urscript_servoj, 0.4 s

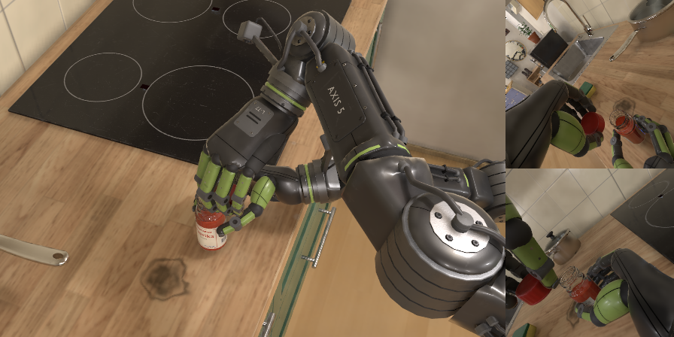R joints 32 2 -30 89 4 -38 95, 637 49 67, 45 86 -24, 89 -46 -1, 36, tips 16 19 124, 20 70 125, 4 70 125, -13 69 122, -28 88 110. L joints 100 -4 -93 53 55 -114 107, 607 62 151, 8 18 -98, -46 -86 -19, 31, tips 16 -23 124, 21 -69 126, 4 -70 125, -12 -63 122, -28 -65 109. Torso joints 402. Camera 412 507 737, 22 -63 -74, -94 -34 1
servoj([0.5612, 0.0348, -0.5269, 1.5571, 0.0765, -0.6603, 1.6627]) # right
rq_move(160) # right
set_thumb([0.016, 0.019, 0.124]) # right
set_index([0.020, 0.070, 0.125]) # right
set_middle([0.004, 0.070, 0.125]) # right
set_ring([-0.013, 0.069, 0.122]) # right
set_little([-0.028, 0.088, 0.110]) # right
servoj([1.7438, -0.0627, -1.6171, 0.9327, 0.9542, -1.9883, 1.8735]) # left
rq_move(173) # left
set_thumb([0.016, -0.023, 0.124]) # left
set_index([0.021, -0.069, 0.126]) # left
set_middle([0.004, -0.070, 0.125]) # left
set_ring([-0.012, -0.063, 0.122]) # left
set_little([-0.028, -0.065, 0.109]) # left
set_torso([0.402])

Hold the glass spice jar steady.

servoj([0.4828, 0.0538, -0.5786, 1.6493, -0.0074, -0.6702, 1.7422]) # right
rq_move(198) # right
set_thumb([0.015, 0.045, 0.117]) # right
set_index([0.020, 0.055, 0.121]) # right
set_middle([0.004, 0.062, 0.122]) # right
set_ring([-0.012, 0.064, 0.120]) # right
set_little([-0.028, 0.089, 0.110]) # right
servoj([1.7079, -0.0531, -1.6302, 0.9606, 0.9392, -1.9746, 1.9124]) # left
rq_move(212) # left
set_thumb([0.017, -0.047, 0.117]) # left
set_index([0.020, -0.052, 0.121]) # left
set_middle([0.004, -0.061, 0.122]) # left
